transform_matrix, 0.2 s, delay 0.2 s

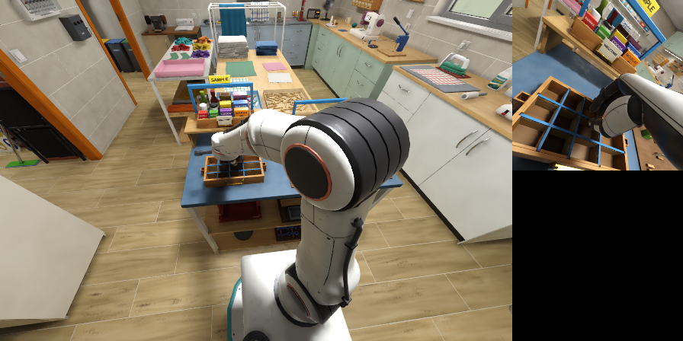R 610 185 80, 13 -7 -99, 98 -13 13, 13, tips 21 49 177, 34 84 178, 9 84 178, -14 57 94, -30 55 84. Base. Camera 18 149 686, 64 -7 -76, -11 -99 0
matrix: 0.142 0.982 0.126 0.610 0.989 -0.135 -0.065 0.185 -0.047 0.134 -0.990 0.080; gripper: 0.013; thumb: 0.021 0.049 0.177; index: 0.034 0.084 0.178; middle: 0.009 0.084 0.178; ring: -0.014 0.057 0.094; little: -0.030 0.055 0.084
base: 0.000 0.000 0.000

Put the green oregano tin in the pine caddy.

matrix: 0.142 0.983 0.117 0.616 0.989 -0.135 -0.065 0.156 -0.048 0.125 -0.991 0.094; gripper: 0.034; thumb: 0.021 0.038 0.177; index: 0.034 0.095 0.178; middle: 0.009 0.095 0.178; ring: -0.014 0.057 0.093
